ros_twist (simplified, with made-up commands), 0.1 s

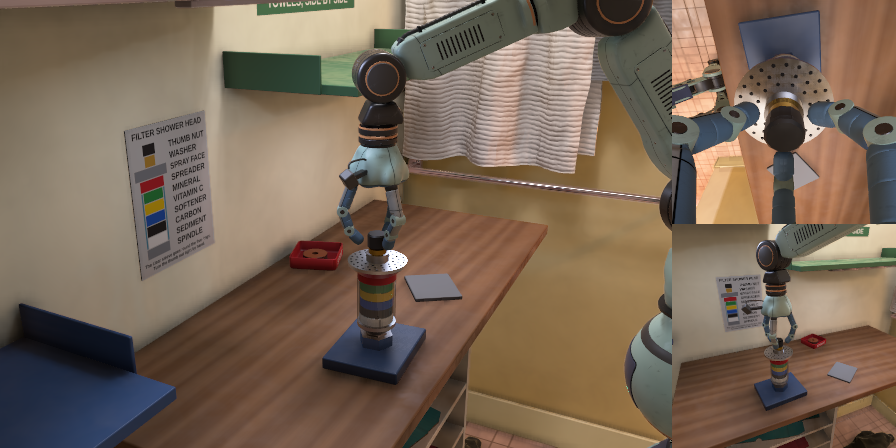R 430 261 217, -1 0 -100, 83 -55 0, 44, tips 0 -30 146, 26 15 147, -26 15 147. Base. Camera 8 1182 599, 45 -83 -34, -88 -47 -1

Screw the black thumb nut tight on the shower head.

twist: {linear: {x: 0.000, y: 0.000, z: 0.000}, angular: {x: 0.01, y: 0.00, z: 2.05}}
gripper: {position: 0.044}
thumb: {thumb_x: 0.000, thumb_y: 0.000, thumb_z: 0.000}
index: {index_x: 0.000, index_y: 0.000, index_z: 0.000}
middle: {middle_x: 0.000, middle_y: 0.000, middle_z: 0.000}
cmd_vel: {linear: {x: 0.000, y: 0.000}, angular: {z: 0.00}}
